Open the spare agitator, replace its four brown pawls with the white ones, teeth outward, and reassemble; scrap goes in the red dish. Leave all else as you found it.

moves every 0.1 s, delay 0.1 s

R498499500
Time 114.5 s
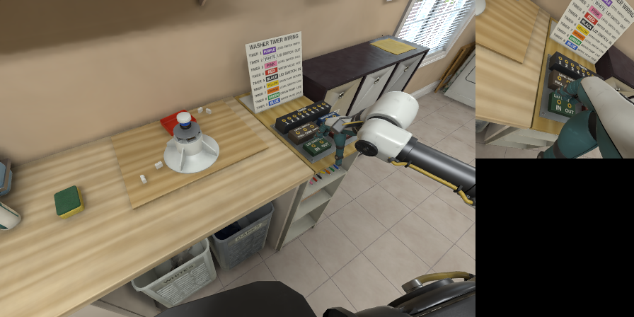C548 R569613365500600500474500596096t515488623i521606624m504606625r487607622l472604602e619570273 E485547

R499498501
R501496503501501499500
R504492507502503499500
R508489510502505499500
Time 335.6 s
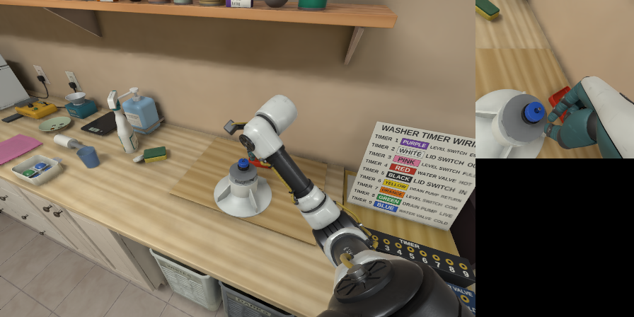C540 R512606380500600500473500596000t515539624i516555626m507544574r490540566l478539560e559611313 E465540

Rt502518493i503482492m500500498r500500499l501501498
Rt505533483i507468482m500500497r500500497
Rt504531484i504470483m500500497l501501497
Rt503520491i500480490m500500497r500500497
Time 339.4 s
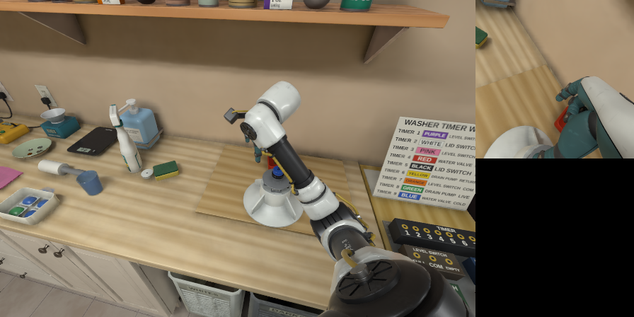C540 R513598379500600500473500596059t515497624i515597625m507544574r490540566l478539560e561607316 E465540

B509507495
B505504497
B508511494
B516522487
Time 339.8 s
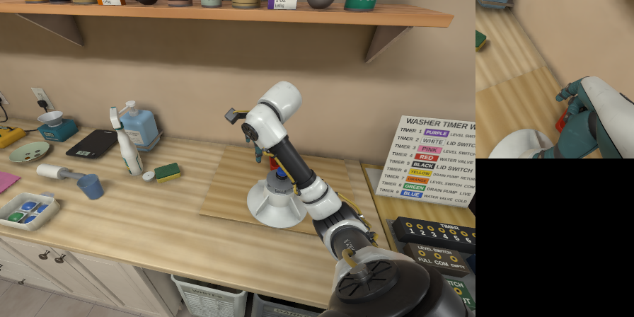C540 R513598379500600500473500596059t515497624i515597625m507544574r490540566l478539560e559607317 E465540

B525532481
B532539477
B536545474
B539549472
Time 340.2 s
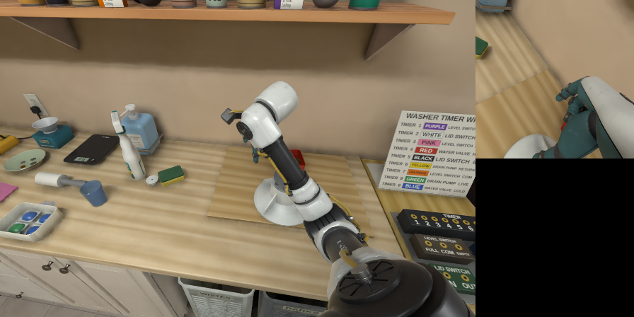C540 R510598379500600501472499596059t515497624i515597625m507544574r490540566l478539560e556609318 E465540

B539548471
B538546472
B534542475
B530537478
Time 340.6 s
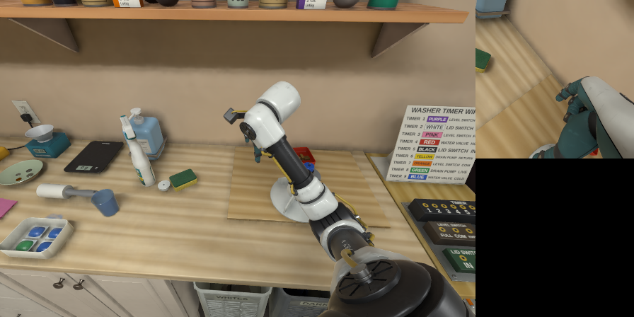C540 R512598380500600500473500596059t515497624i515597625m507544574r490540566l478539560e561608317 E465540

B523529483
B515519489
B507508495
B504506496
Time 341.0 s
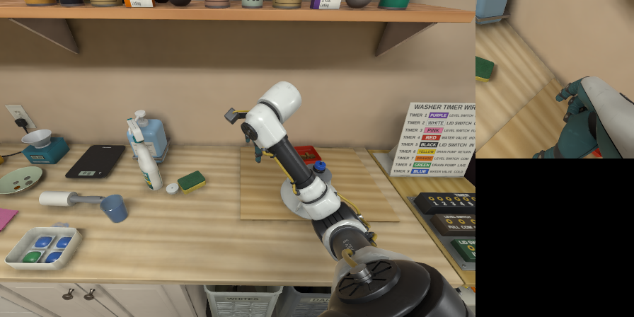C540 R513598379500600500473500596059t515497624i515597625m507544574r490540566l478539560e562607317 E465540

B506513493
B512526487
B519537481
B524546477
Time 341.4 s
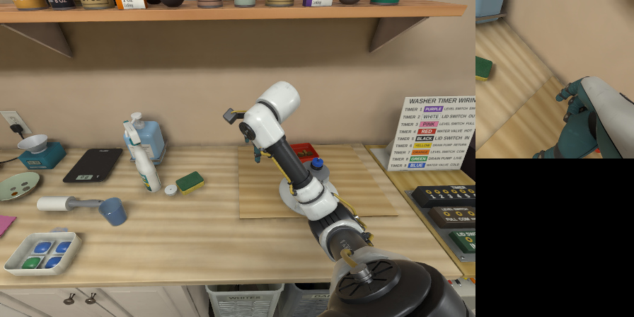C540 R510598379499600500473499596059t515497624i515597625m507544574r490540566l478539560e552609316 E465540

B528552473
B529556471
B529556471
B527552473
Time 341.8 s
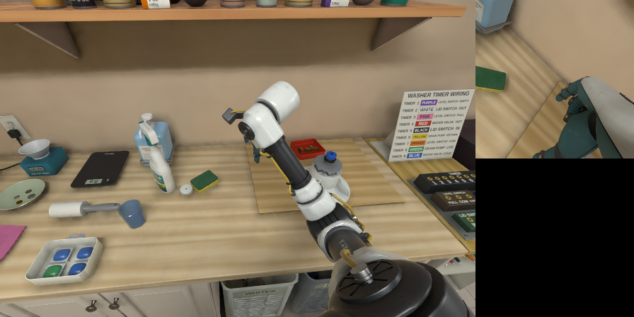C540 R512598379500600500473500596059t515497624i515597625m507544574r490540566l478539560e558608317 E465540

B526548475
B522542478
B517533483
B511522488
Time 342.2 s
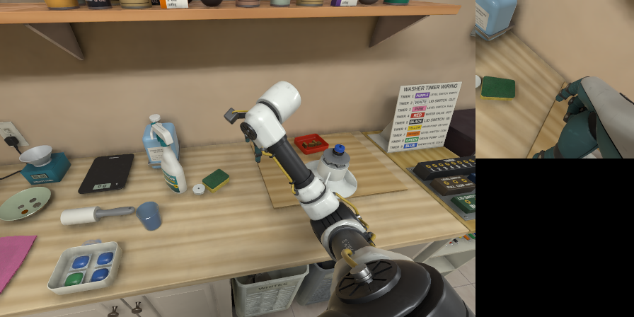C540 R513598380500600500473500596059t515497624i515597625m507544574r490540566l478539560e560608317 E465540

B505510494
hold
hold
hold
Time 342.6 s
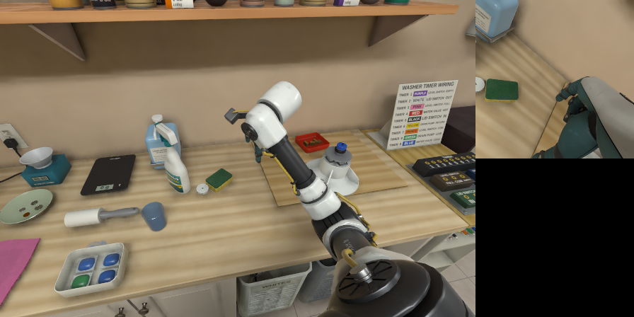C540 R513598380500600500473500596059t515497624i515597625m507544574r490540566l478539560e560607317 E465540

hold
hold
hold
hold
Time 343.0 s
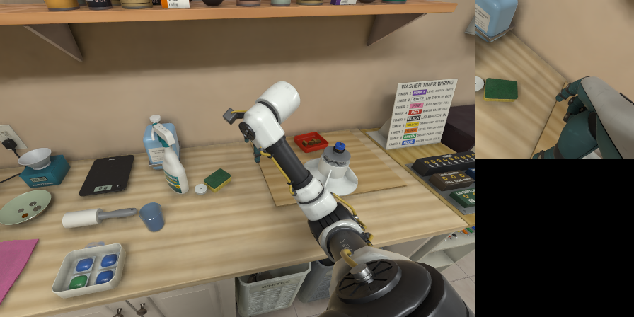C540 R512598379500600500473500596059t515497624i515597625m507544574r490540566l478539560e557608317 E465540

hold
hold
hold
R495498501
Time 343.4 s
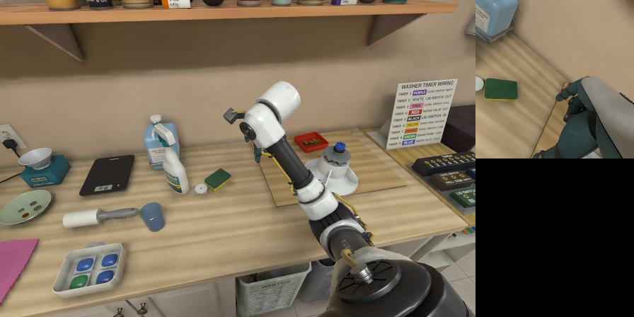C540 R512598380500600500473500596059t515497624i515597625m507544574r490540566l478539560e557608317 E465540

R489500504500498500500
R482512510500494500500
R476525514500489500500
R472537517500485500500
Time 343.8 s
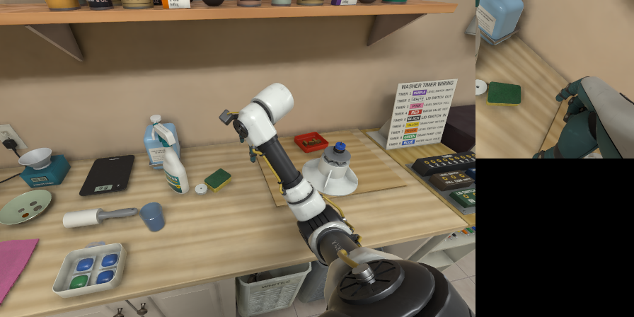C540 R507602383500600500467500594059t515497624i515597625m507544574r490540566l478539560e551610317 E465540

R471541518501484500500
R470544519501483500500
R469543519501482500500
R469542518501482500500
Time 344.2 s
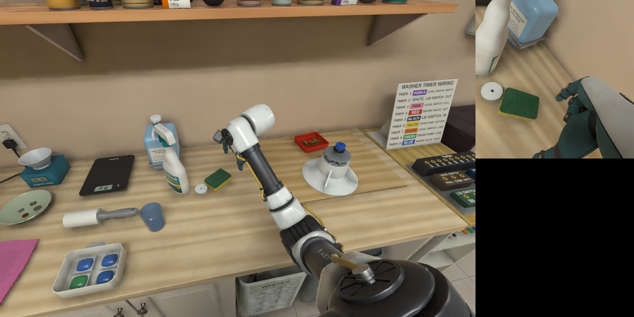C540 R494622392500600500443500582059t515497624i515597625m507544574r490540566l478539560e538616313 E465540

R470543518501482500500
R474540516501485500500
R480534512501488500500
R488525507501493501500
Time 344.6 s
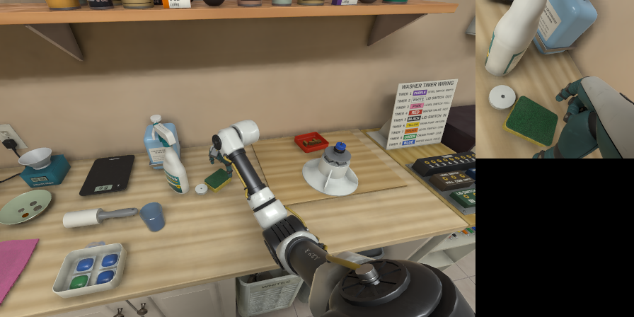C540 R484637398501600500428501569059t515497624i515597625m507544574r490540566l478539560e530616313 E465540

R494516503501497501500
R498507500
hold
R500498499500500500500
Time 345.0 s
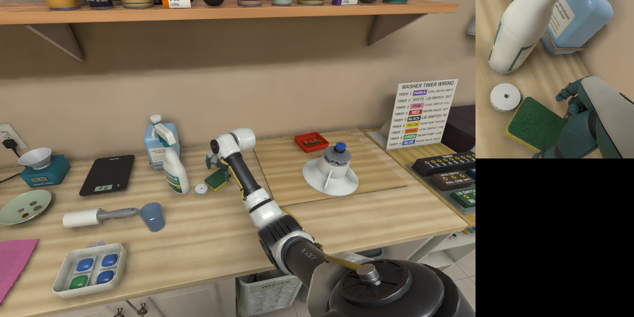C540 R481644399500600500425500566059t515497624i515597625m507544574r490540566l478539560e528615313 E465540

hold
hold
R499505498
R500513498
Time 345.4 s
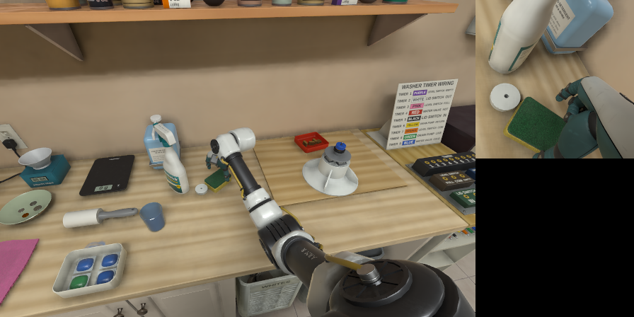C540 R481644400500600500425500566059t515497624i515597625m507544574r490540566l478539560e528615313 E465540

R500518498
R500516499
R500511499
R500506499t500506500i500495500
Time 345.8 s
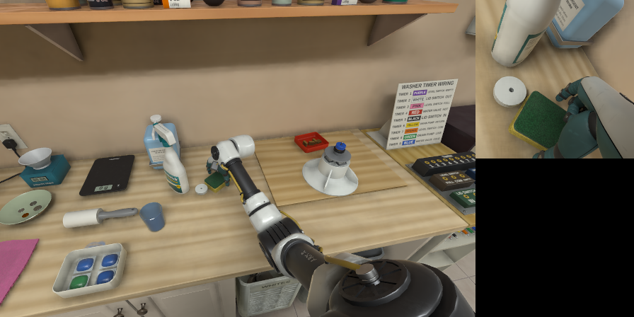C540 R481651399500600500425500566059t515497624i515597625m507544574r490540566l478539560e527616312 E465540

R500502498
R500501498t500505500i500495500
Rt500505500i500495500
Rt500505500i500495500
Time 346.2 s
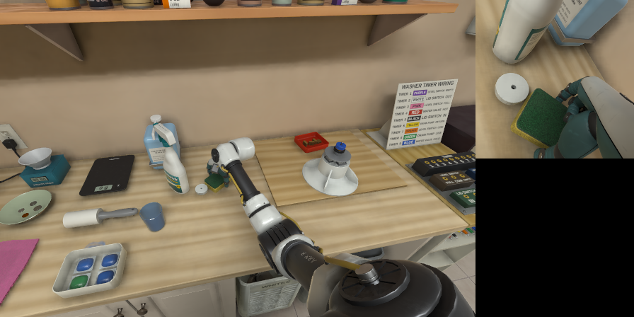C540 R482653399500600500425500566050t515503624i515591625m507544574r490540566l478539560e527617311 E465540

Rt500505500i500495500
Rt500505500i500495500
Rt500504500i500495500
Rt500504500i500495500
Rt500504500i500495500
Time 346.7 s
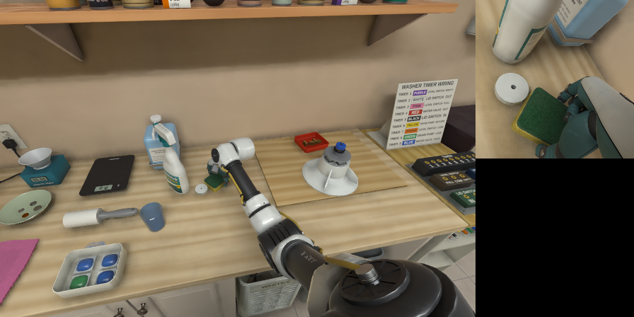C540 R481653399500600500425500566040t515509624i515584625m507544574r490540566l478539560e527617311 E465540

Rt500504500i500495500
Rt500504500i500495500
Rt500504500i500495500
Rt500499500i500495500
Rt500499500i500495500
Ri500495500
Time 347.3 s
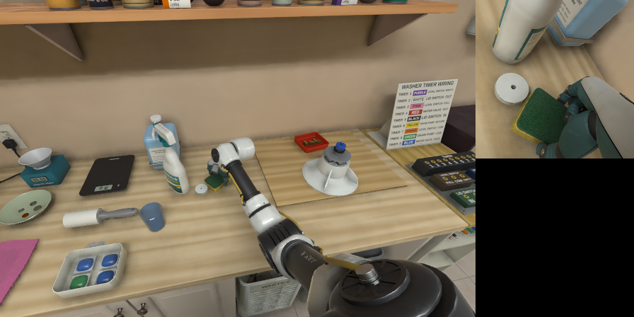C540 R481653399500600500425500566038t515509624i515580626m507544574r490540566l478539560e527617311 E465540

Rt500501500i500495500
Rt500501500i500494500
hold
Ri501493500
hold
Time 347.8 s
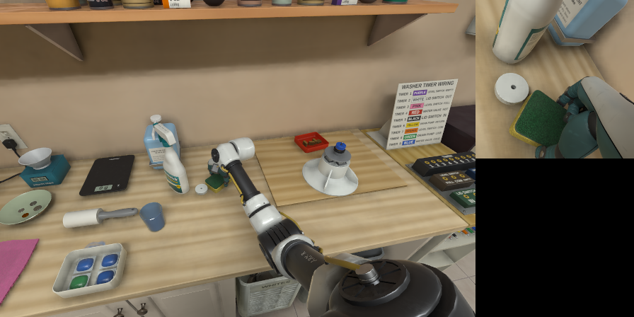C540 R482653399500600500425500566039t515506624i515576626m507544574r490540566l478539560e527617311 E465540

Rt500502500i500493499
Ri500492499
R500497498t500508500i500508499
R501497497t500510500i500511499
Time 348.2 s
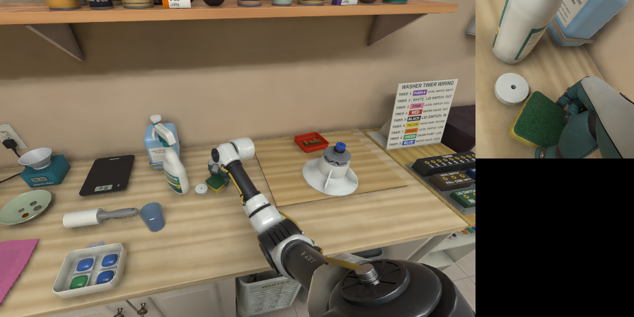C540 R482653399500600500425500566038t515505624i515572626m507544574r490540566l478539560e527617311 E465540

R503497496t500510500i501511499
R505497493500498499500t500507500
R506496491500496499500i501499500
R507497489500492500500t500505500i500491501m500500499r500500499l501500499
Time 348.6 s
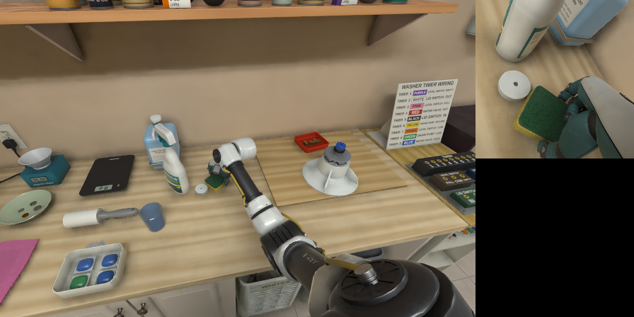C540 R483652398501600500423500564037t515514624i515587625m507544574r490540566l478539560e529618310 E465540

R507498489500488500500t500506500i500489501m500500497r500500497l501500497
R507498490500482500500i500490500
R507499491500477500500t501506499i501492499m500500497r500500497l501500497
R506499492500473500500t501505499i501494499m500500497r500500497
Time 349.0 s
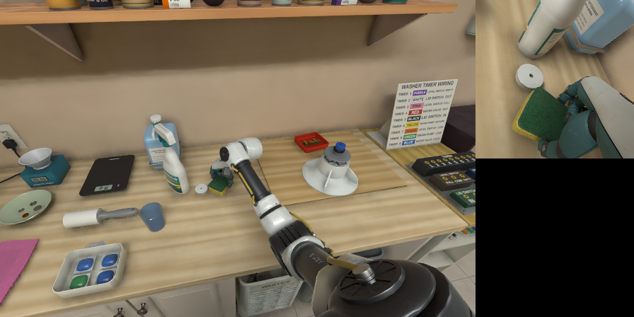C540 R486652394501600500412500548032t515515624i515580625m507544571r491540563l479539557e534618311 E465540

R505498492500471500500t500504500i500496500m500500497l500501498
R504497494500471500500t500503500i500497500r499501498
R503498495499471500500t500503500i500498500r499501500l500501500
R501498496499472500500t500502500m500500501l500500501
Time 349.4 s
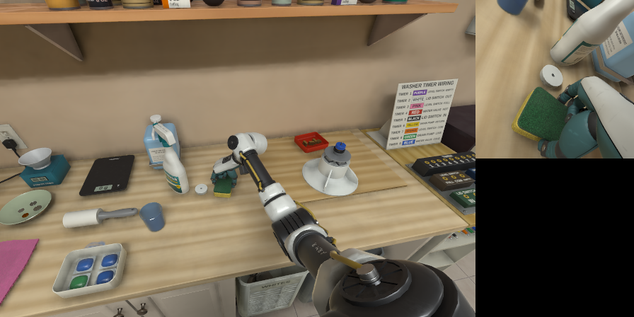C540 R488652392501600500400501509032t515515624i515580625m507544568r490541560l479540555e536613316 E465540

R500498498500475500500i500498500m500500502r500500502l500500502
R500499499500481500500m500500503r500500502
R500499498500487500500r500500502l500500502
Rm500500502
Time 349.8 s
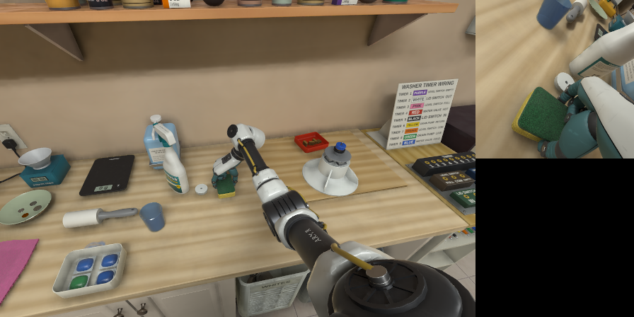C540 R489653391500600500403500477033t515514625i515581625m507544570r490541563l479540556e530605323 E465540

R500498498500498500500t500502500r500500501
hold
Ri500498500l501499501
Rm500500501r500500501
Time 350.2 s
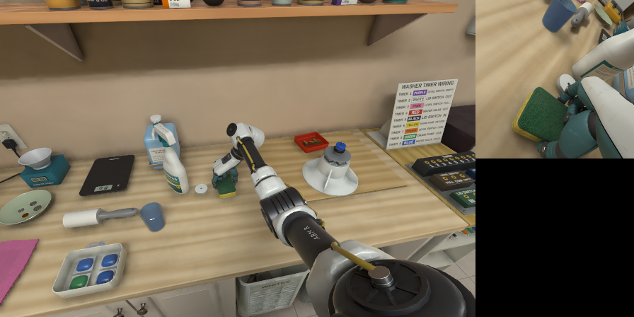C540 R489653391500600500404500473034t515513625i515581625m507544572r490541564l479539558e528603324 E465540

Rt500501500i500499500
Rt500496500i500504500
R500497498t500490500i500509500m500500501r500500501l500500501
Rt500489500i500510500m500500502
hold
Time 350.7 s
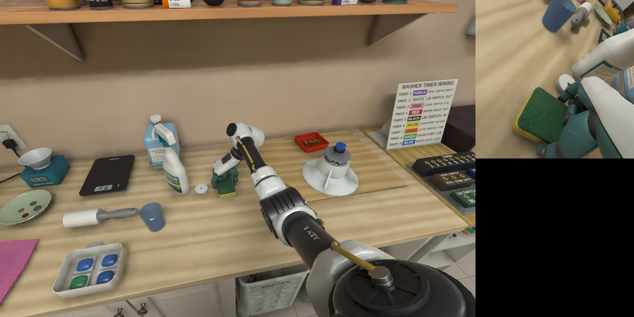C540 R488653391500600500404500473042t514508625i515587626m507544573r490541565l479539559e528603324 E465540

hold
hold
R500491499
R500482499
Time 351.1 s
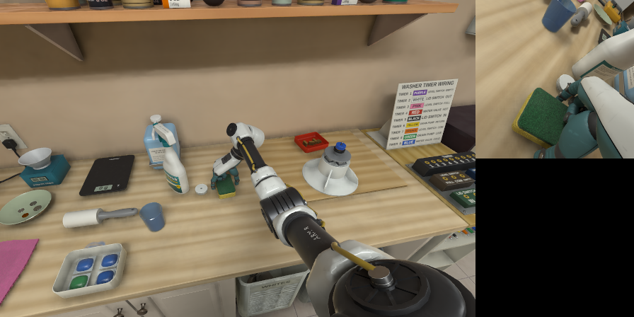C540 R489652391500600500404500473053t514500625i515593625m507544575r490541566l479539559e529603324 E465540

R499473498500502500500
R498470498498505499500t500504500i500495500
R495470498495514499500t501500500i500499500
R491473499491523499500t501505500i501494500m500500498r500500499l500500499
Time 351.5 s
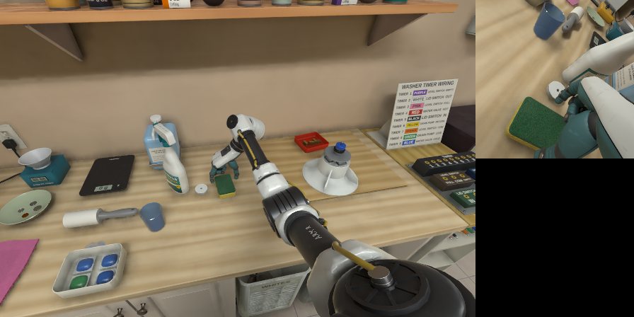C540 R488641391501600497402500482050t515502625i515590626m507544575r490541566l479539559e530603324 E465540

R484485498489529500500t500503500i500496500m499500500r500500501l500500501
R478496497488532501500i500496500r500500501
R475504495487532502500t500503500i500496500m500500501l500500501
R475506496488533504500
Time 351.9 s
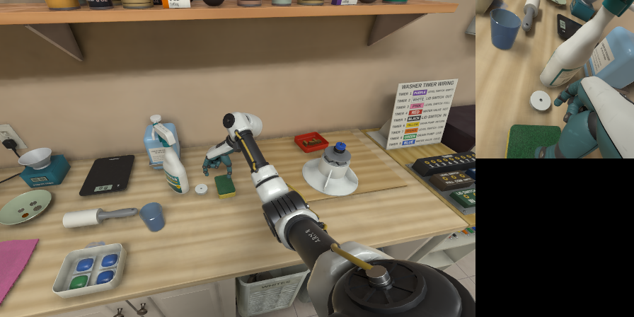C540 R481638390497598482402500520045t515505625i515586626m506544574r490541566l478539560e530605323 E465540

R476508495489532505500t500503500
R477509495490532506500t500503500
R480509495491528507500t500503500
R484510496493524506500t500501500i500496500m500500499r500500499l501500499
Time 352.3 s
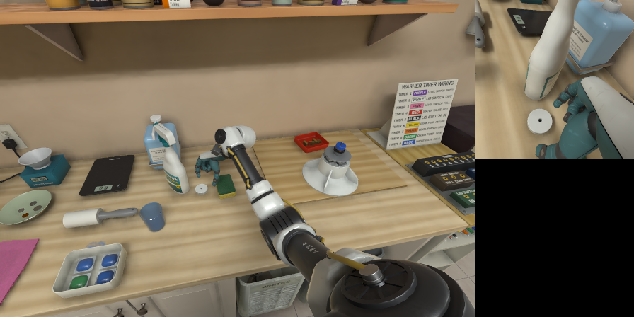C540 R469642388476593472423500564040t515509625i515583626m506544574r490541566l478539560e528614315 E465540

R490511497496516504500t500505500i500492500m500500497r500500497l501500497
R495510497498508502500t500501500i500499500m500499500r500499500l501500500
R498505498500503501500i500504500m500500501r500500501l500500501
hold
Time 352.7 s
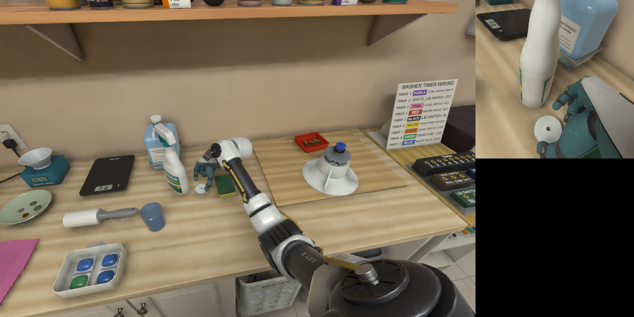C540 R467646388469591472434500575036t515511625i515581626m506543574r490540566l479539559e528617311 E465540

hold
R500498498500500500500
hold
R500500499
R500504499
R499508499
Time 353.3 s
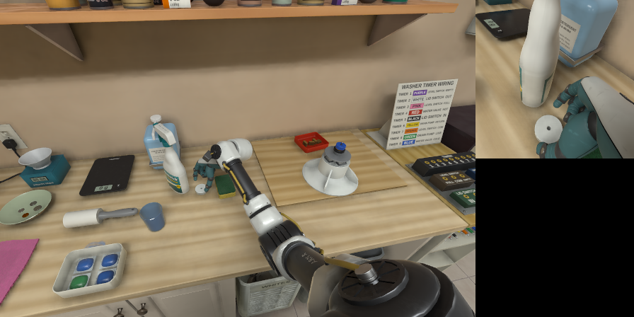C540 R467647388468591472434500575038t515511625i515583626m506544574r490540566l479539560e528617310 E465540

R499512499
R500512499
R500509498
R500506498
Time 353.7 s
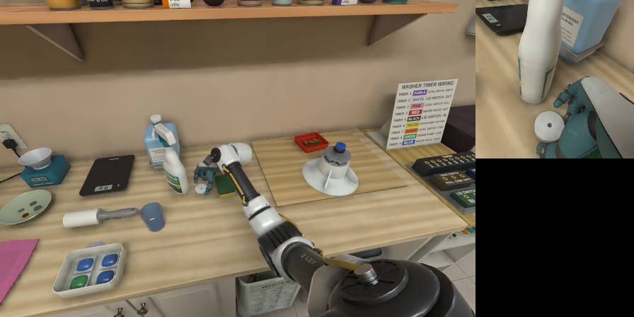C540 R466651388468591472434500575038t515511625i515583626m506544574r490540566l479539560e528618310 E465540

R499503499
hold
R500499498
hold
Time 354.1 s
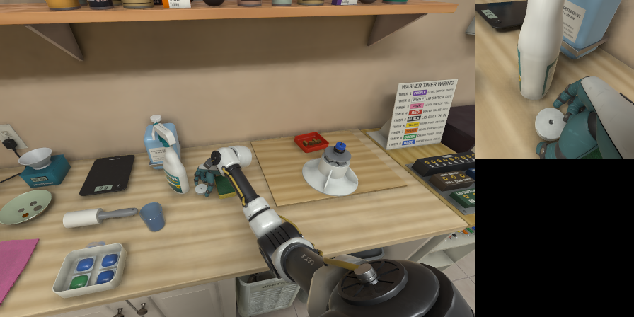C540 R466654388468591472434500575038t515511625i515583626m506544574r490540566l479539560e527618310 E465540

Rt500504500i500495500
hold
Rt500504500i500495500
Rt500504500i500495500
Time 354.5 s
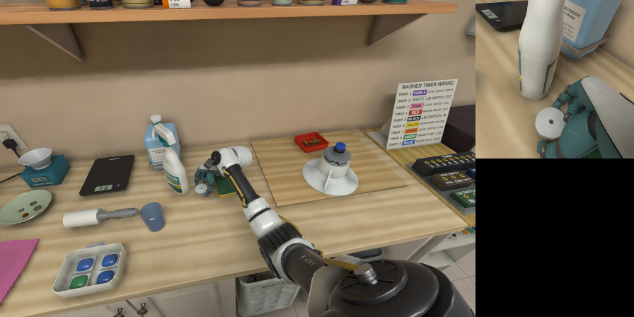C540 R466654388468591472434500575033t515514625i515579626m506544574r490540566l479539560e527618309 E465540

Ri500495500
Rt500504500i500495500
Rt500503499
Rt501508499i501492499m500500498r500500498l500500498
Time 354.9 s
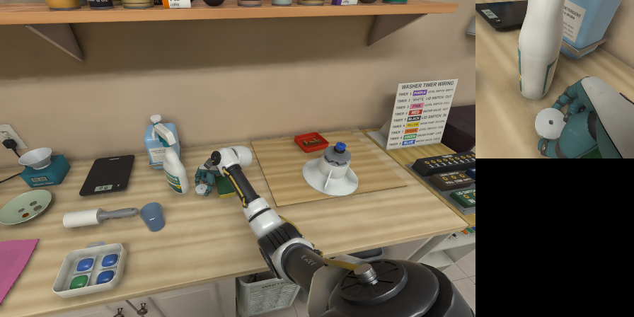C540 R466654388468591472434500575029t515516625i515576626m506544574r490540566l479539560e528618309 E465540

Rt501513498i501487497m500500497r500500497l501500497
Rm500500497r500500497
Rt501515498i501486498m500500497r500500497l501501497
Ri501487498m500500497r500500497
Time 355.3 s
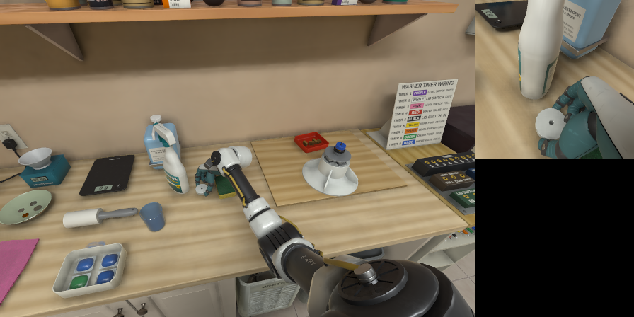C540 R467654388468591472434500575028t515516624i515574625m506544571r490540563l479539556e528618309 E465540

Rm500500497r500500497l500500498
Rm500500497r500500497l500500498
hold
R499497499m500500497r500501497l500501498
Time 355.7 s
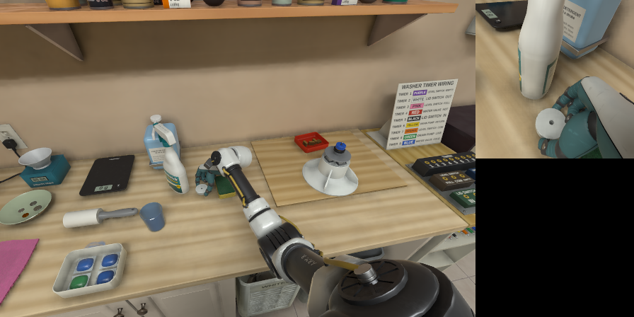C540 R466654388468591472434500575027t515517625i515574626m506544567r490540559l479540554e528618309 E465540

R499491499
R500482499m500500497l500501498
R501472498m500501498r499501499
R504465497502499498500
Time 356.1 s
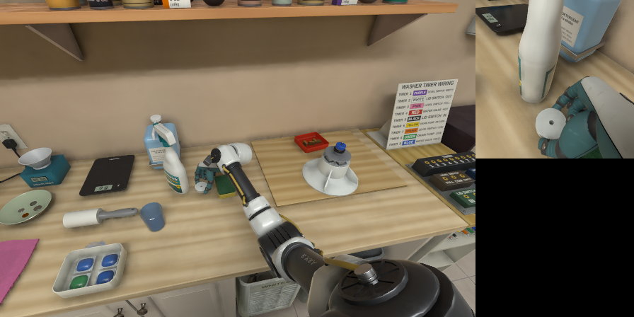C540 R466650388468591472434500575028t515517625i515574626m506544564r490541557l478541552e528618310 E465540

R512463495508498492500
R521467492513497485500r500501499l500501500
R529476488517496481500
R534485486519495479500
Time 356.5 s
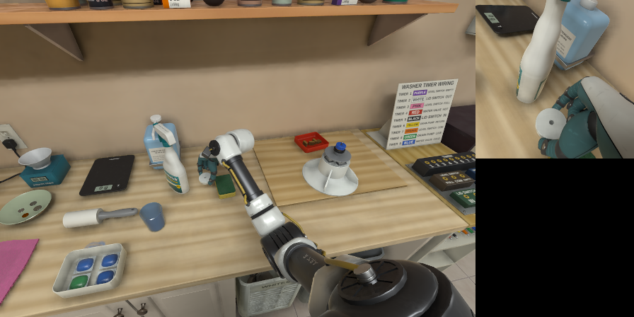C540 R473636386482597484432499573028t515517625i515574626m506545563r490542556l478542551e529618310 E465540

R537493485520495478500
R538497485520495479500
R539501485521494479500
R538505485522494479500
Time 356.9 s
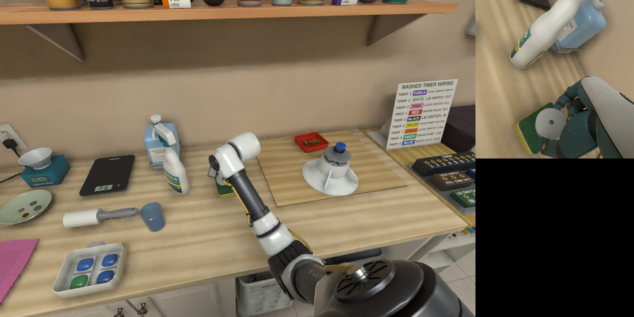C540 R490634382511599513427499568028t515517625i515574626m506545563r490543556l478542551e534624301 E465540

R537508485522495480500
R537511486522495480500t500514497i502486497
R538514486522495481500
R537517487522496482500
